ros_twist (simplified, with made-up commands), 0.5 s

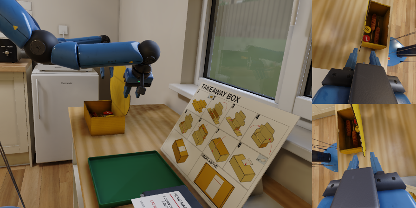R 642 -182 196, -3 65 -76, 100 2 -2, 37. L 625 230 195, -1 -64 -77, -100 -2 2, 39. Base. Camera 373 -1097 417, 37 89 -26, 93 -36 7

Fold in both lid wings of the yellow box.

right_twist: {linear: {x: 0.000, y: 0.000, z: 0.000}, angular: {x: 0.00, y: 0.00, z: 0.00}}
right_gripper: {position: 0.037}
left_twist: {linear: {x: 0.000, y: 0.000, z: 0.000}, angular: {x: 0.00, y: 0.00, z: 0.00}}
left_gripper: {position: 0.039}
cmd_vel: {linear: {x: 0.000, y: 0.000}, angular: {z: 0.000}}
